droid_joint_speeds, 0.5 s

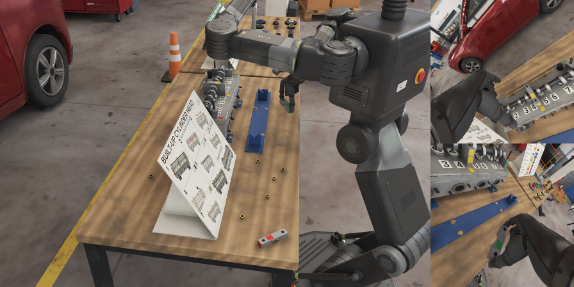R joints 81 12 -106 118 51 -102 135, 341 -10 132, -7 4 -100, 90 -44 -9, 61, tips 16 -4 125, 15 98 126, 6 45 62, -10 42 56, -22 41 51. L joints 93 25 -81 87 55 -106 94, 561 148 337, 0 0 -100, -76 -65 1, 71, tips 15 12 123, 15 -104 124, 7 -44 74, -10 -40 66, -21 -39 60. Torso joints 376. Base. Camera -539 1102 860, 64 -54 -55, -65 -76 -1

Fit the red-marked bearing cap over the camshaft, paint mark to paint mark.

[0.00, 0.00, 0.00, 0.00, 0.00, 0.00, 0.00, 0.53, 0.000, 0.000, 0.000, 0.000, 0.000, 0.000, 0.000, 0.000, 0.000, 0.000, 0.000, 0.000, 0.000, 0.000, 0.000, 0.00, 0.00, 0.00, -0.01, 0.00, 0.00, 0.00, 0.26, 0.000, 0.000, 0.000, 0.000, 0.000, 0.000, 0.000, 0.000, 0.000, 0.000, 0.000, 0.000, 0.000, 0.000, 0.000, 0.000, -0.019, -0.061, 0.438]
